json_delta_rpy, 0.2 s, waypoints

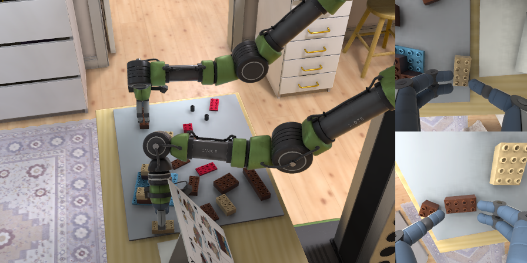R 670 -338 51, 0 0 -100, 14 99 0, 51, tips 0 -35 132, 12 34 133, -12 33 133. L 670 122 51, 0 0 -100, 12 99 0, 23, tips 0 21 129, 12 -20 130, -12 -19 130. Base. Camera 733 989 1200, -14 -72 -68, -98 19 0

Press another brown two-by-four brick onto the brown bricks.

{"right": {"position": {"x": 0.5, "y": 0.1, "z": -0.2}, "thumb": {"thumb_x": 0.0, "thumb_y": 0.4, "thumb_z": 0.2}, "index": {"index_x": 0.0, "index_y": 0.3, "index_z": 0.1}, "middle": {"middle_x": 0.0, "middle_y": 0.4, "middle_z": 0.5}}, "left": {"position": {"x": -0.2, "y": -0.8, "z": -16.5}, "rotation": {"roll": -0.3, "pitch": 0.4, "yaw": 0.0}, "thumb": {"thumb_x": 0.0, "thumb_y": 0.1, "thumb_z": 0.1}, "index": {"index_x": 0.0, "index_y": 0.2, "index_z": -0.1}, "middle": {"middle_x": 0.0, "middle_y": 0.5, "middle_z": -0.1}}, "base": {"forward": 0.0, "left": 0.2, "turn_left": 0.0}}
